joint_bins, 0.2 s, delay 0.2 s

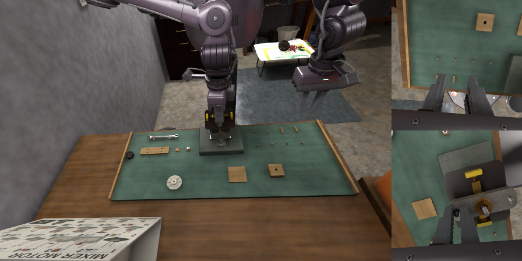R joints 114 16 -112 104 -70 19 96, 435 -25 195, 0 -1 -100, -99 15 0, 9. L joints 130 46 -128 113 -72 22 -27, 451 226 230, 0 0 -100, 3 -100 0, 30. Torso joints 748. Base. Camera 879 -22 623, -66 -13 -74, -6 99 -13

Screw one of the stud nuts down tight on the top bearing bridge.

123 131 134 128 122 124 184 15 128 128 128 128 128 128 128 69 128 128 128 128
